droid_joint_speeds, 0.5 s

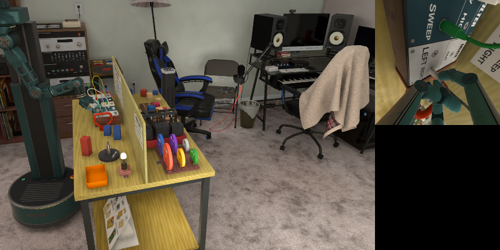R joints -88 13 96 -3 -99 8, 120 499 907, 16 76 -63, 9 63 77, 16, tips 0 28 104, 10 5 148, -9 5 148. Torso joints 745. Base. Camera 2096 829 1792, -89 12 -45, 12 99 3

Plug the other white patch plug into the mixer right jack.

[0.00, 0.00, 0.11, 0.00, -0.11, 0.00, 0.99, 0.000, 0.002, 0.003, 0.000, 0.000, 0.000, 0.000, 0.000, 0.000, 0.000, 0.000, 0.000, 0.000]
